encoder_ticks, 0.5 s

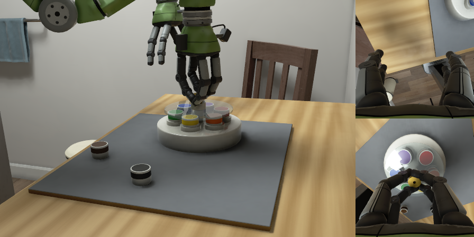R joints -31 21 60 5 33 -105 95, 541 78 102, 0 0 -100, 86 -52 0, 0, tips 19 -11 147, 18 -1 142, -18 11 148, -18 2 142. L joints 28 -26 55 90 122 157 163, 396 319 142, 11 -12 -99, -28 -96 9, 126, tips 18 74 147, 18 -74 147, -18 -74 147, -18 74 147. Torso joints 789. Base. Camera 771 -701 311, -32 90 -30, 94 33 -3
1698,2286,2735,2109,2426,856,3128,0,19,-11,147,18,-1,142,-18,11,148,-18,2,142,2364,1749,2679,3068,3434,3840,3900,126,18,74,147,18,-74,147,-18,-74,147,-18,74,147,789,0,0,2048

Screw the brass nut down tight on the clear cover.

1697,2287,2736,2108,2426,855,3135,63,18,-37,147,18,40,147,-18,38,147,-18,-41,147,2364,1750,2679,3068,3434,3840,3901,126,18,74,147,18,-74,147,-18,-74,147,-18,74,147,789,0,0,2048
